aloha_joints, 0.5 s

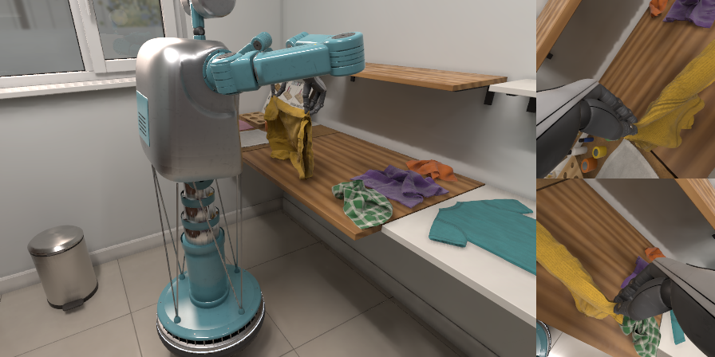R joints 110 47 -91 132 80 -91 91, 387 -159 1054, -26 2 -96, 96 -10 -26, 0, tips 15 39 125, 21 50 125, 4 50 125. L joints 76 41 -52 120 67 -106 50, 444 174 1054, -24 9 -97, -94 23 25, 0, tips 15 -40 125, 22 -52 126, 6 -51 126. Torso joints 313. Base. Camera -313 -1118 1328, 44 80 -41, 87 -49 -2
[1.323, 0.724, -0.915, 2.094, 1.163, -1.843, 0.876, 0.00, 0.015, -0.040, 0.125, 0.022, -0.052, 0.126, 0.006, -0.051, 0.126, 1.914, 0.821, -1.585, 2.306, 1.403, -1.595, 1.581, 0.00, 0.015, 0.039, 0.125, 0.021, 0.050, 0.125, 0.004, 0.050, 0.125, 0.313, 0.000, 0.000, 0.000]

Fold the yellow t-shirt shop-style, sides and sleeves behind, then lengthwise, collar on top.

[1.641, 0.791, -1.076, 2.178, 1.524, -1.888, 1.237, 0.00, 0.020, -0.081, 0.103, 0.018, -0.026, 0.112, 0.005, -0.037, 0.117, 2.017, 0.881, -1.476, 2.282, 1.672, -1.654, 1.405, 0.00, 0.021, 0.079, 0.103, 0.018, 0.022, 0.111, 0.005, 0.037, 0.118, 0.312, 0.000, 0.000, 0.000]
